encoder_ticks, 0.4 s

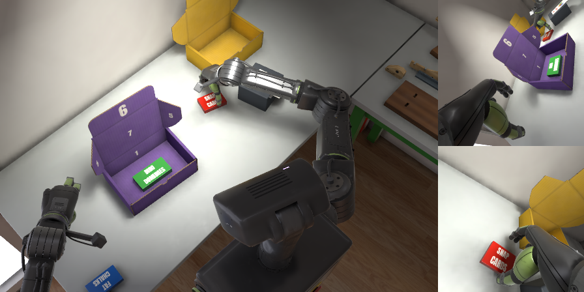R joints 68 53 -67 87 50 -69 48, 601 -334 55, 0 0 -100, 98 -22 0, 80, tips 15 -1 125, 24 94 125, 6 95 125, -10 41 66, -22 39 60. L joints 93 76 -80 123 80 -49 3, 474 241 198, 35 0 -94, -67 70 -25, 76, tips 15 -1 125, 24 -92 125, 6 -92 125, -10 -40 66, -21 -39 60. Torso joints 281. Base. Camera -113 264 1234, 39 -35 -85, -66 -75 0
2826,2650,1287,3042,2619,1268,2592,80,15,-1,125,24,94,125,6,95,125,-10,41,66,-22,39,60,3101,2917,1133,3447,2961,1495,2082,76,15,-1,125,24,-92,125,6,-92,125,-10,-40,66,-21,-39,60,281,0,0,2048

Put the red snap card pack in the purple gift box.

2776,2648,1279,3033,2586,1321,2608,81,15,-1,125,24,94,125,6,94,125,-10,41,66,-21,39,60,3101,2917,1133,3447,2961,1495,2083,76,15,-2,125,24,-92,125,6,-91,125,-10,-40,66,-21,-39,60,281,0,0,2048
